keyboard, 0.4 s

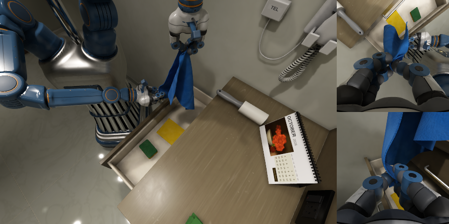R -54 600 418, 89 37 27, 29 0 -96, 0, tips 0 -7 117, 16 8 120, -16 9 120. L 49 323 408, 0 100 0, -98 0 -20, 0, tips 0 9 112, 16 -10 114, -15 -10 114. Camera 1420, -2 88 48, 100 2 0

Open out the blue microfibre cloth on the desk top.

R> a42 r37 s39 e9 j2 L> q38
